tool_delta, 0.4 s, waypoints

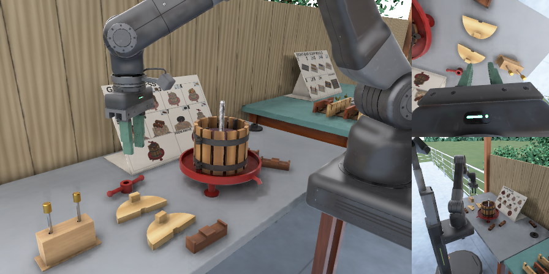R -151 237 600, 0 100 1, -32 1 -95, 34. Base. Camera 440, 1 34 94, 100 -2 0

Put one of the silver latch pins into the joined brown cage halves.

R427606548499500552500 B500500500
